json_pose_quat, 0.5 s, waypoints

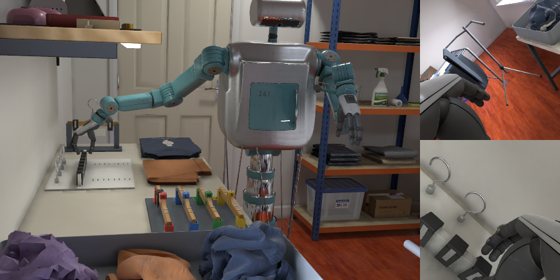R -70 -766 68, 1 0 -100, 5 -100 0, 34, tips 15 22 124, 23 71 126, 7 71 125. L 545 118 266, 0 0 -100, -100 0 0, 96, tips 15 12 123, 21 -106 124, 4 -106 125. Base. Camera 1902 -547 548, -96 16 -21, 15 99 4
{"right": {"position": [-0.070, -0.766, 0.068], "rotation": [0.000, -1.000, -0.024, -0.003], "gripper": 0.034, "thumb": [0.015, 0.022, 0.124], "index": [0.023, 0.071, 0.126], "middle": [0.007, 0.071, 0.125]}, "left": {"position": [0.545, 0.118, 0.266], "rotation": [0.000, 0.707, -0.707, 0.000], "gripper": 0.096, "thumb": [0.015, 0.012, 0.123], "index": [0.021, -0.106, 0.124], "middle": [0.004, -0.106, 0.125]}, "base": [0.000, 0.000, 0.000]}

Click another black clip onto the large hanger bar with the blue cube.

{"right": {"position": [-0.070, -0.766, 0.057], "rotation": [0.000, -1.000, -0.020, -0.002], "gripper": 0.025, "thumb": [0.015, 0.027, 0.124], "index": [0.023, 0.065, 0.126], "middle": [0.007, 0.067, 0.126]}, "left": {"rotation": [0.000, 0.707, -0.707, -0.001]}}
